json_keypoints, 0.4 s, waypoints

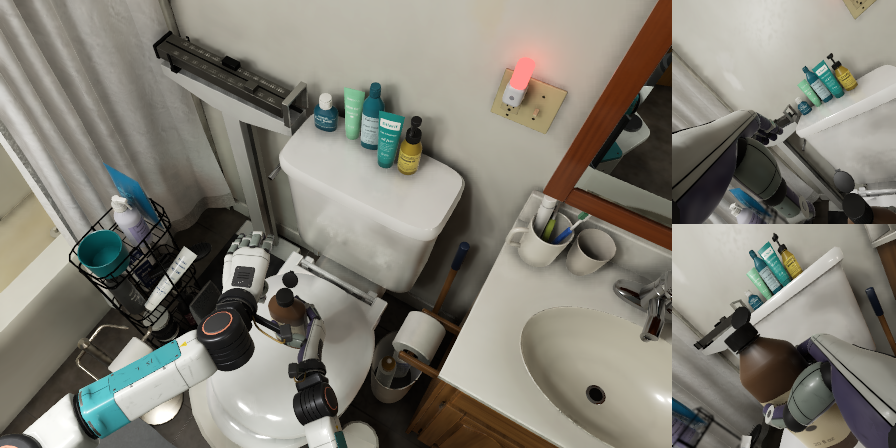R 674 -172 779, 80 54 -24, 56 -83 1, 54, tips 15 13 122, 21 87 122, 3 77 124, -13 79 120, -28 92 103. L 684 -150 1009, 45 -15 -88, -83 29 -47, 93, tips 15 10 122, 21 -103 119, 4 -105 123, -13 -106 119, -28 -102 98. Camera 230 -180 1897, 50 -12 -86, -24 -97 0
{"right": {"points": [577.2, -237.6, 808.1, 652.8, -141.8, 778.5, 694.4, -202.8, 779.6], "thumb": [15.4, 13.1, 122.4], "index": [20.5, 87.4, 122.5], "middle": [3.1, 76.7, 124.0], "ring": [-13.1, 79.0, 119.7], "little": [-27.8, 92.2, 103.1]}, "left": {"points": [630.9, -132.3, 1114.7, 637.2, -134.1, 982.2, 731.6, -166.6, 1035.4], "thumb": [15.2, 10.1, 122.3], "index": [21.2, -103.4, 119.0], "middle": [4.0, -105.0, 122.9], "ring": [-12.5, -105.6, 119.4], "little": [-28.4, -101.5, 98.4]}}

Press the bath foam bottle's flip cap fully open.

{"right": {"points": [574.9, -237.3, 716.2, 656.0, -147.2, 691.9, 689.5, -196.3, 694.5], "thumb": [18.0, 46.0, 113.4], "index": [20.9, 84.7, 122.8], "middle": [4.5, 59.1, 119.0], "ring": [-12.8, 74.6, 119.2], "little": [-27.8, 90.0, 104.2]}, "left": {"points": [630.7, -132.2, 1114.9, 637.0, -134.0, 982.4, 731.3, -166.5, 1035.6], "thumb": [15.0, 9.8, 122.3]}}
